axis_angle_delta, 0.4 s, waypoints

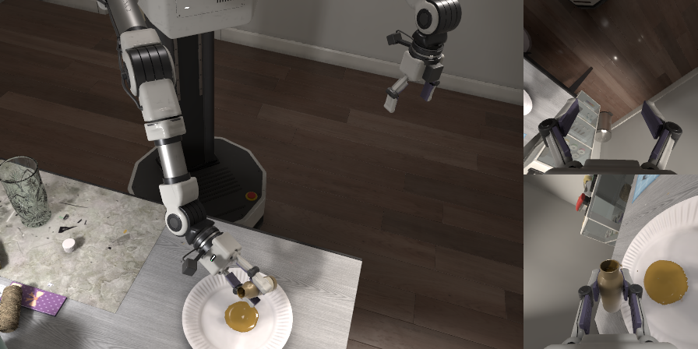R 860 -224 79, 91 33 -26, -7 -50 -86, 31. L 680 248 284, 0 0 -100, 0 100 0, 96. Camera 1295 -514 939, -60 38 -71, 47 88 7

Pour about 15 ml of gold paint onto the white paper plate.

right position: 0.0 -0.2 0.8; rotation: -0.91 -0.32 0.27 11.1; gripper: 2.2
left position: 0.0 0.0 0.0; rotation: -0.12 -0.99 0.01 0.1
